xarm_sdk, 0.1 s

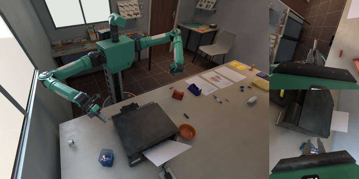R 624 -450 238, 68 35 -64, 60 23 77, 22. L 483 366 213, -64 42 -65, 71 0 -70, 8. Base. Camera 1121 -571 927, -60 44 -67, 61 80 -2
right.set_servo_cartesian([623.9, -450.3, 238.3, 129.8, -3.3, 114.6])
right.set_gripper_position(171)
left.set_servo_cartesian([482.6, 366.2, 212.8, -132.8, -17.4, 72.3])
left.set_gripper_position(64)
base.move(0.0, 0.0, 0.0)

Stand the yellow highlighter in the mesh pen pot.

right.set_servo_cartesian([608.9, -408.4, 236.5, 138.0, 12.5, 132.4])
left.set_gripper_position(63)
